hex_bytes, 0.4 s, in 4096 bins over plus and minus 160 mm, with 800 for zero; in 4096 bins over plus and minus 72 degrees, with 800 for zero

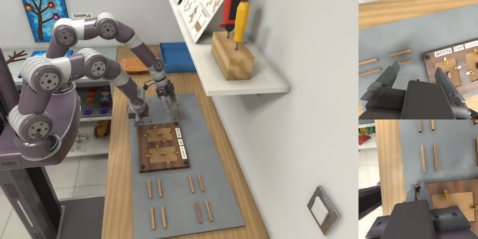R -176 843 1037, -9 92 39, 97 -1 24, 13. L -17 799 1111, 36 92 -14, -27 -4 -96, 94. Base. Camera 1709, 2 62 78, 100 -3 0

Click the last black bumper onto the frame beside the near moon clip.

800800800800800800FEE6D66AD7608C66F85DD000800800800
